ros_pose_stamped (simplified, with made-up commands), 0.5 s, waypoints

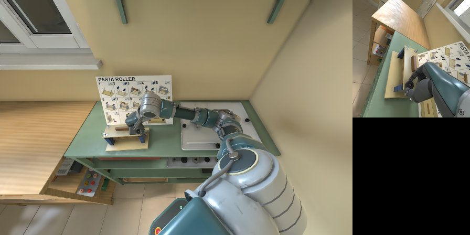R 482 -108 124, -2 -2 -100, 86 51 -3, 8, tips 16 32 124, 17 66 126, 7 44 68, -10 40 60, -21 40 54. Base. Head -39 50. Camera 112 -51 620, 50 -40 -77, -63 -78 0
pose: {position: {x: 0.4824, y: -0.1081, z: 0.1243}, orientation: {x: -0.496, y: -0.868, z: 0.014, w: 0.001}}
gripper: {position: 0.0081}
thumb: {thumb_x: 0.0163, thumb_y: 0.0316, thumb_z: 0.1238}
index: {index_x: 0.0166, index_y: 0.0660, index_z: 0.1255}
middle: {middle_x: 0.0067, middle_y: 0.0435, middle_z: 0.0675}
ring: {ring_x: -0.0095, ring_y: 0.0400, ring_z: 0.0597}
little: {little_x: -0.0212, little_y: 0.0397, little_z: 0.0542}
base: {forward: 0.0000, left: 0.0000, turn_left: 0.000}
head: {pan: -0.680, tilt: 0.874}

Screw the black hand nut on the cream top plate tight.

pose: {position: {x: 0.4841, y: -0.1102, z: 0.1249}, orientation: {x: -0.659, y: -0.752, z: 0.012, w: -0.003}}
gripper: {position: 0.0096}
thumb: {thumb_x: 0.0158, thumb_y: 0.0301, thumb_z: 0.1240}
index: {index_x: 0.0167, index_y: 0.0668, index_z: 0.1254}
middle: {middle_x: 0.0067, middle_y: 0.0435, middle_z: 0.0673}
ring: {ring_x: -0.0095, ring_y: 0.0400, ring_z: 0.0595}
little: {little_x: -0.0213, little_y: 0.0399, little_z: 0.0541}
base: {forward: 0.0000, left: -0.0001, turn_left: -0.001}
